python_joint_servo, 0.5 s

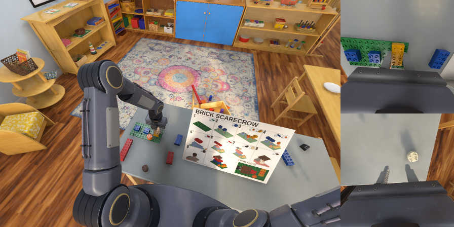R joints 45 36 -32 89 18 41 -76, 236 -630 60, 0 0 -100, -8 -100 0, 45. L joints -2 51 -2 99 -33 34 23, 479 179 32, 0 0 -100, -11 -99 0, 31. Torso joints 501. Base. Camera 47 14 768, 61 13 -78, 20 -98 0
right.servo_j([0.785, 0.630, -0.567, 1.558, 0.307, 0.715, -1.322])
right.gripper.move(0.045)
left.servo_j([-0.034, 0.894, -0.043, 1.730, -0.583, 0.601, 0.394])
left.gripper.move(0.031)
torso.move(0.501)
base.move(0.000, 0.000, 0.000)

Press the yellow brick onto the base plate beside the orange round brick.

left.servo_j([-0.032, 0.893, -0.044, 1.733, -0.583, 0.598, 0.393])
left.gripper.move(0.017)
